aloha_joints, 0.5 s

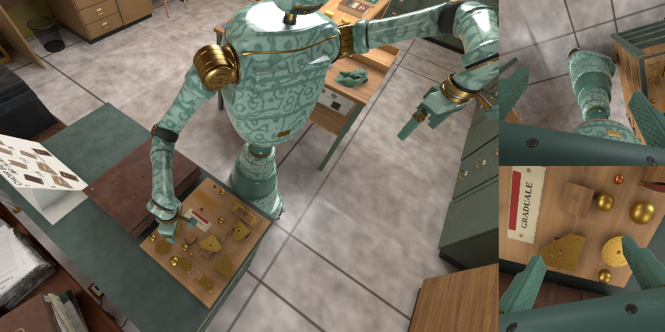R joints -10 36 21 100 80 -121 -29, 290 -503 113, 2 0 -100, 86 -51 1, 84. L joints 132 35 -112 90 161 -115 88, 444 194 547, 0 0 -100, 0 -100 0, 110. Torso joints 527. Base. Camera 638 -447 1008, -46 29 -84, 41 91 8
[2.308, 0.608, -1.946, 1.567, 2.806, -2.008, 1.535, 1.00, -0.176, 0.624, 0.358, 1.739, 1.388, -2.107, -0.501, 0.76, 0.527, 0.000, 0.000, 0.000]

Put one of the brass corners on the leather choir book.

[2.308, 0.606, -1.947, 1.564, 2.807, -2.010, 1.535, 1.00, -0.331, 0.473, 0.496, 1.731, 1.199, -1.939, -0.255, 0.76, 0.527, 0.000, 0.000, 0.000]
